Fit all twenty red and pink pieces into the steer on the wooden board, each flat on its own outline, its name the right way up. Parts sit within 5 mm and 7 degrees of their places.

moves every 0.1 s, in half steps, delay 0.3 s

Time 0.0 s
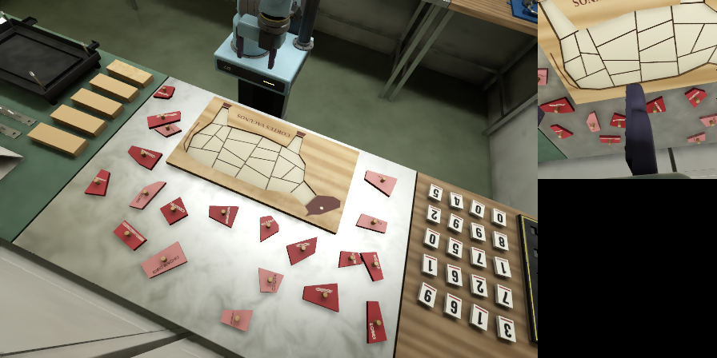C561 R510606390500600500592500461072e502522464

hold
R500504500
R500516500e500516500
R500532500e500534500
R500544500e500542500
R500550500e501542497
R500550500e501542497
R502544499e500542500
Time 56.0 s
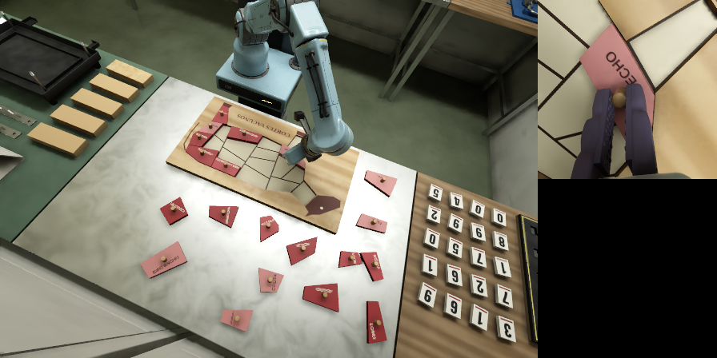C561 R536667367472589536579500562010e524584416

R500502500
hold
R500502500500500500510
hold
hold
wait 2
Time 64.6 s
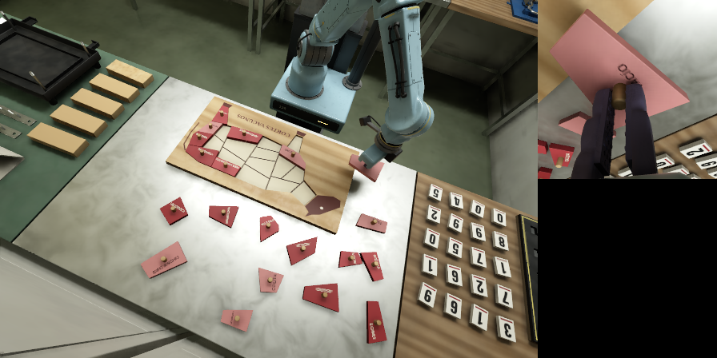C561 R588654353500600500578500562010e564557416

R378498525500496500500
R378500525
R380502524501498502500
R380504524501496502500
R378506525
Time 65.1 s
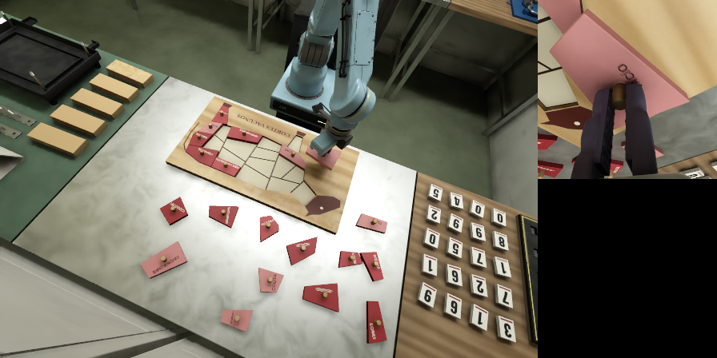C561 R554653360501600500576500565010e550553425

R379508527498498501500
R379510527498498501500
R381510526500498500500
R395510522500496500500
R417510517
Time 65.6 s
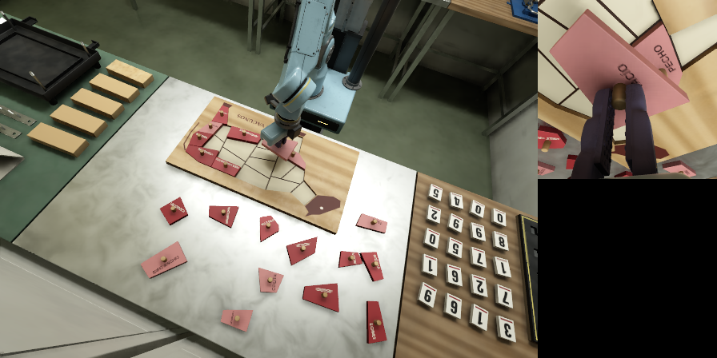C561 R521654368500600500574500567010e538553429

R444516513
R468524507
R484528504
R496528500
R500518500
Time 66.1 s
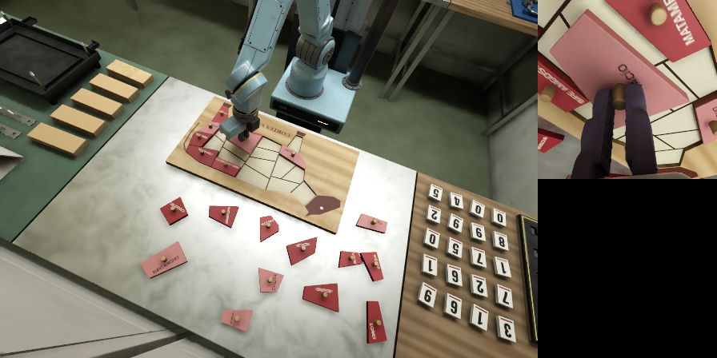C561 R496658373501600500573500569010e526556429

R500506500
hold
hold
R502506499
R504510500500498500500
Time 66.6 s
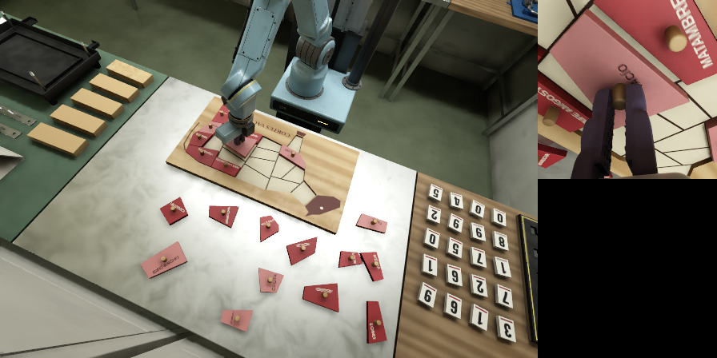C561 R494663374500600500573500569010e523558427

R503514501
R500514500
R501516502
R502514504
R501508502
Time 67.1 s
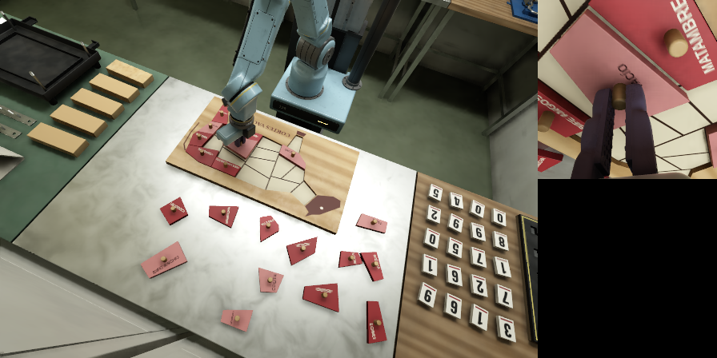C561 R494665374500600500572500569010e522559426

R500504500
hold
R500504500
hold
hold
R500504500500500500510
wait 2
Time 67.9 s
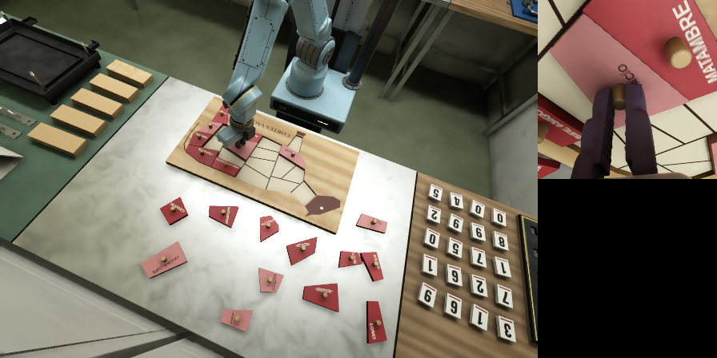C561 R494668374500600500572500569010e522560425

hold
hold
hold
R501476502
R503454501
R501448493
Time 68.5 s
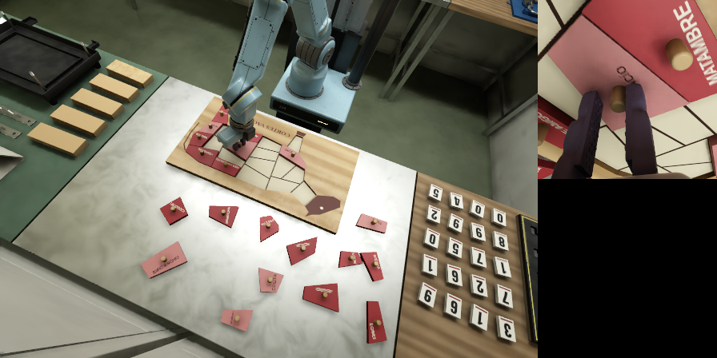C561 R494668374500600500572500569020e521560425

R496458479500500500505
R493470459
R491482437
R486488415
R484488401
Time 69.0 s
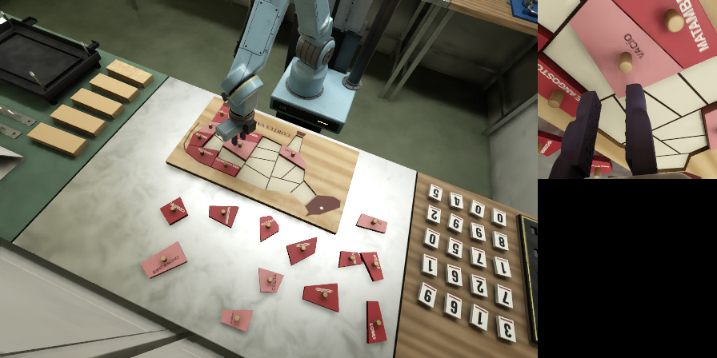C561 R494657371500600499572501569025e525557428

R484492392
R483500390
R481512391
R483524395500500500500
R487530408
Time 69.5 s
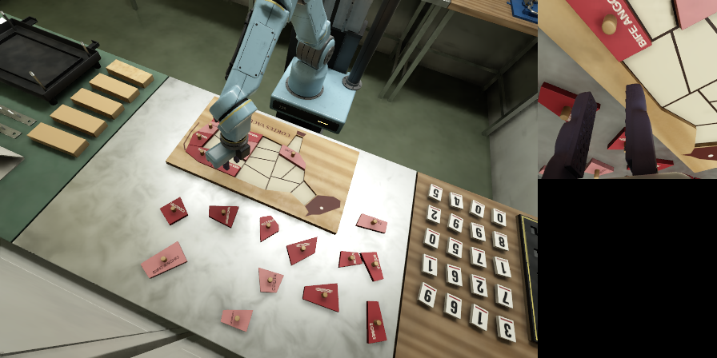C561 R490654345500600500572500569025e521567415

R490532427
R491532451
R495530471
R495518487
hold
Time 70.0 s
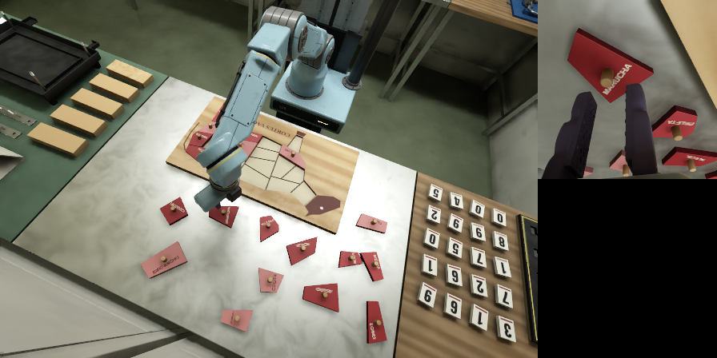C561 R486661321500600500572500569025e517589394

R500500500
hold
hold
R501510497
R501520497
R501526497
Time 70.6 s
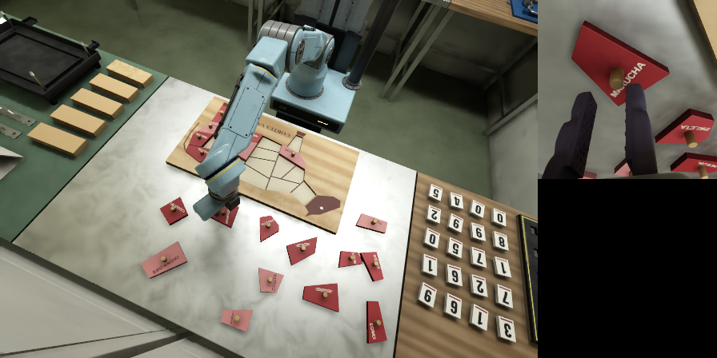C561 R486664318500600500572500569025e516594391

R499524498
R496520497
R496512497501500502474
R499506498
hold
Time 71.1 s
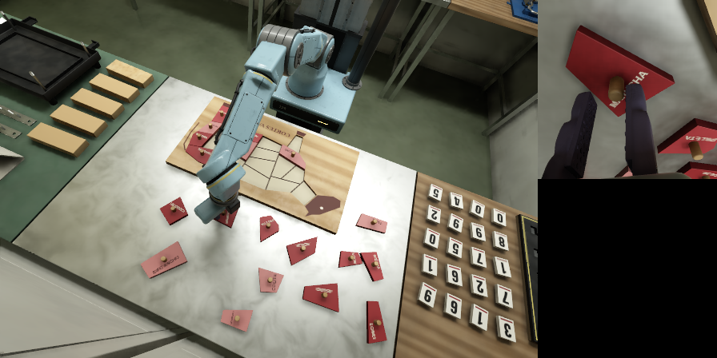C561 R486669317500600500572500569025e516596390

hold
hold
hold
hold
hold
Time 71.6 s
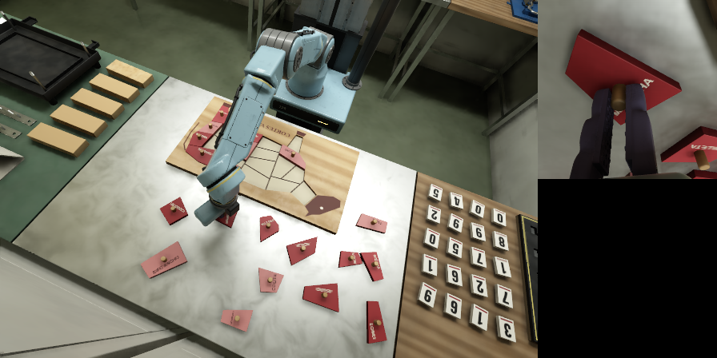C561 R485671317499600500572500569010e516598389

R500476500
R501452502
R506442508500494500500
R514448515500486500500
R530454528500474500500
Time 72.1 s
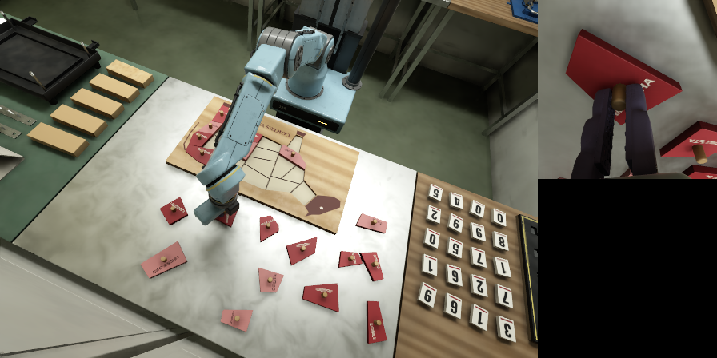C561 R485667317499600500572500569010e516597389

R546462542500462500500
R563472558500448500500
R574482572502436499500
R580490578502432499500
R579498577500432500500
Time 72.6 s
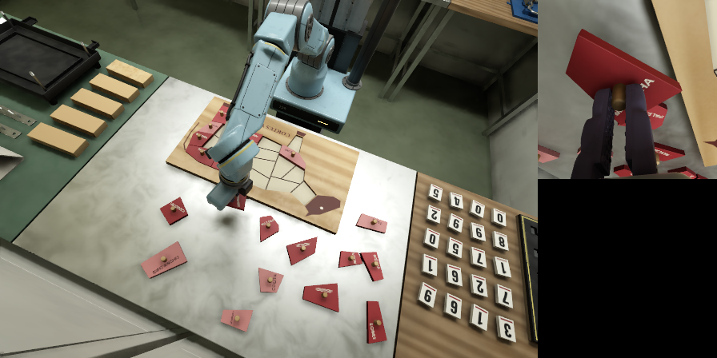C561 R494655325499600500553501585010e519584397

R579504577500430500500
R578510575502432499500
R569516566502440499500
R556516553499452498500
R536520536499468498500
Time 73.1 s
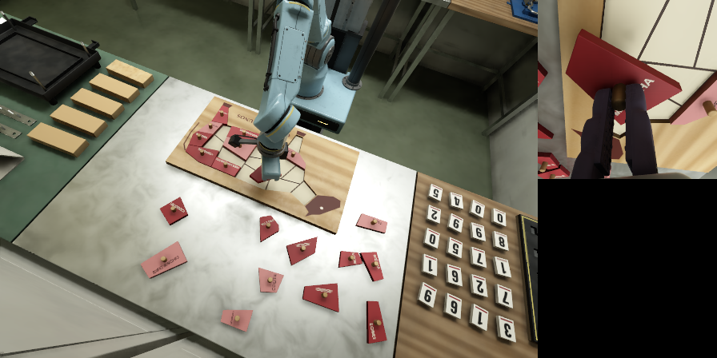C561 R515654346499600500491500600010e526565414

R522526521502482499500
R511530508502492499500
R504530503
R498518501
R500506500
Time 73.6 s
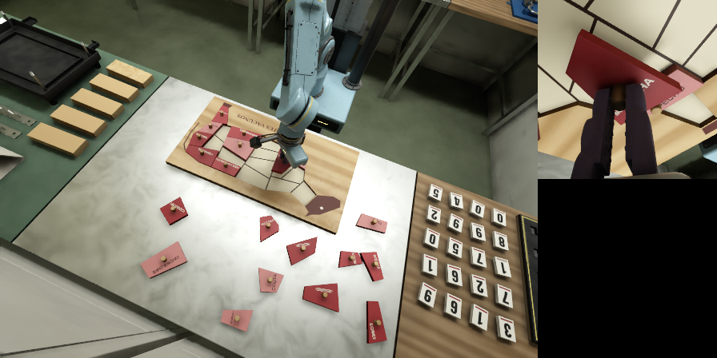C561 R526660357500600500458500591010e528559421

hold
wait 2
R499504503500498500500
R500510504
R501514502
R500514500
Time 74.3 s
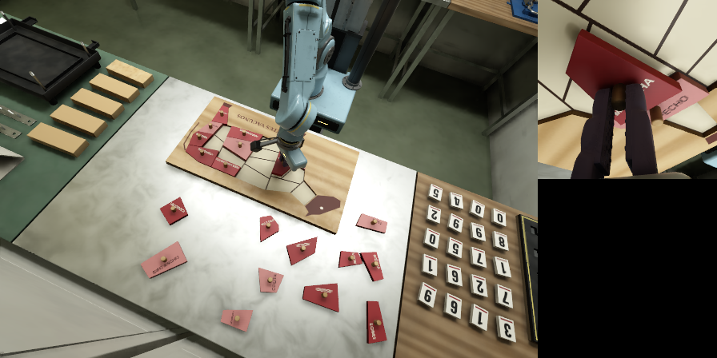C561 R526663357500600500458500591010e527561419

R501514502
R501514502
R501510502
R499506503
hold
